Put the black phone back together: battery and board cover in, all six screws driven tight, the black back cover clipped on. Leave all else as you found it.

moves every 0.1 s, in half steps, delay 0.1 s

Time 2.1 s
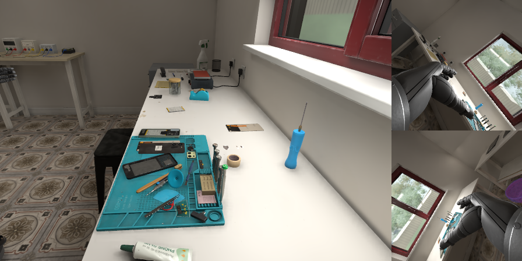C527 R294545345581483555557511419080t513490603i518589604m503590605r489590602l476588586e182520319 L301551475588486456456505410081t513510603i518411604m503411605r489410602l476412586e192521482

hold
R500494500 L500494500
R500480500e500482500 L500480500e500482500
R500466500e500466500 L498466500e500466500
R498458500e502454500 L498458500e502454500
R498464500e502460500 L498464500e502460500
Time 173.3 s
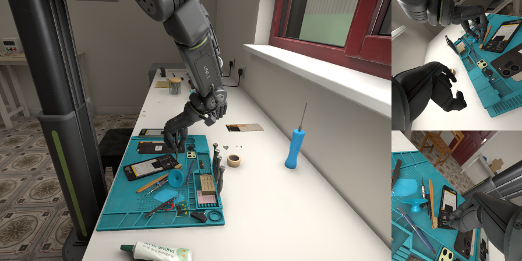C527 R486587397498600509400499494001t513529605i519539605m506547606r492535552l482533547e484485361 L515582437494600500481499598014t514479591i514441592m505463563r492467555l482467550e488483501

hold
hold
hold
hold
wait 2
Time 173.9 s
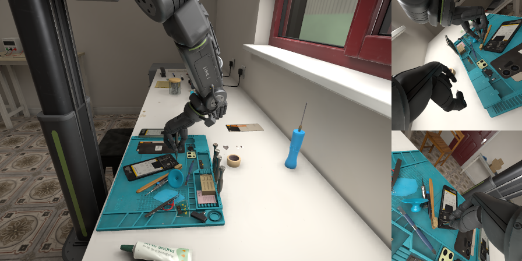C527 R486587397498600509400499494001t513529605i519539605m506547606r492535552l482533547e484485361 L515582437494600500481499598014t514479591i514441592m505463563r492467555l482467550e488483501

Rt501504499
hold
hold
hold
hold
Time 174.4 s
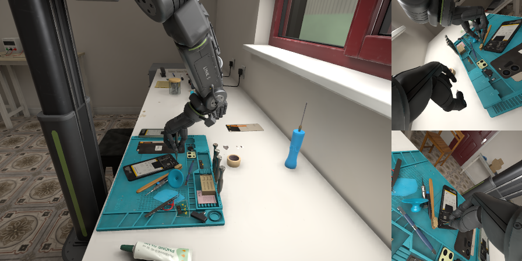C527 R486587397498600509400499494001t514530605i519539605m506547606r492535552l482533547e484485361 L515582437494600500481499598014t514479591i514441592m505463563r492467555l482467550e488483501

hold
R498500502
R498502502500504500500
R496502501500520500500
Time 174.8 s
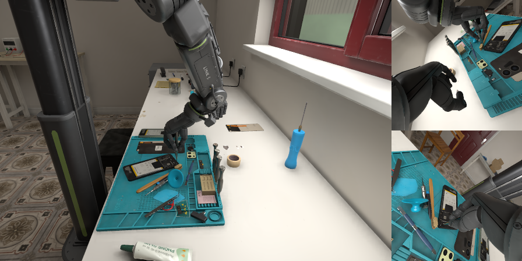C527 R486588397498600509400499494001t514530605i519539605m506547606r492535552l482533547e484485362 L515582437494600500481499598014t514479591i514441592m505463563r492467555l482467550e488483501

R496502501500538500500
R494500501500552500500
R494500501500560500500
R496500501500562500500e475498466
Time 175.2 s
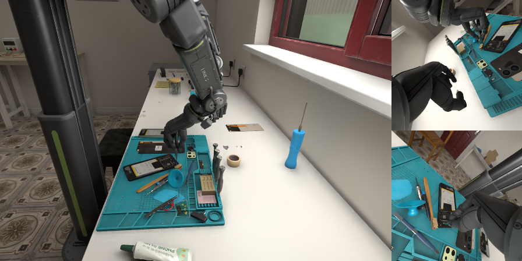C527 R485588397500600509401499514001t514530605i519539605m506546606r492535552l482533547e481486357 L515582437494600500481499598014t514479591i514441592m505463563r492467555l482467550e488483501

R496500501500564500500
R495500503500564500500
R495500503500564500500
R493500503500562500500t499504499
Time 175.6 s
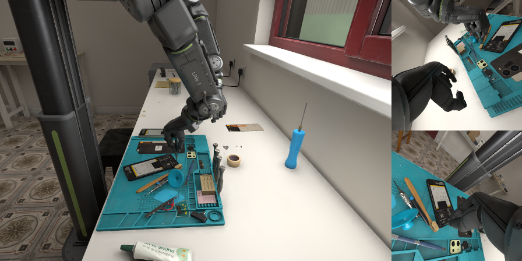C527 R485588397503600509412499547001t514530605i519539605m506546606r492535552l482533547e476485351 L515582437494600500481499598014t514479591i514441592m505463563r492467555l482467550e488483501

R495500503500562500500
R495500503500562500500e470498469
R495500503500562500500
R495500503500564498500
